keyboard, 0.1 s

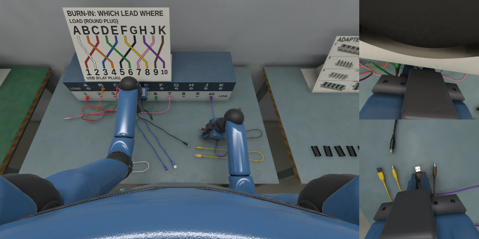R 131 785 325, -37 93 4, 12 0 99, 13. L -206 743 526, -1 93 38, 100 1 0, 26. Base. Head 0 62. Camera 803, 0 88 47, 100 0 0

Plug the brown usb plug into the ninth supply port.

R> a2 r10 w6 e2 x13 L> d4 r10 s11 e2
